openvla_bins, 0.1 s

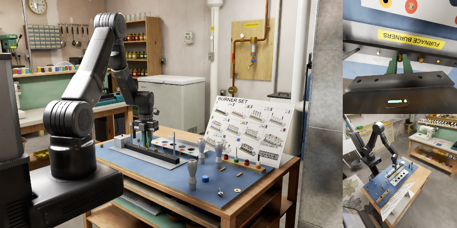R -118 148 1398, 2 98 22, 89 8 -44, 14. Base. Camera 524, -2 -97 -22

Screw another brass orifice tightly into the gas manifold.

128 130 129 128 130 129 23 128 128 128
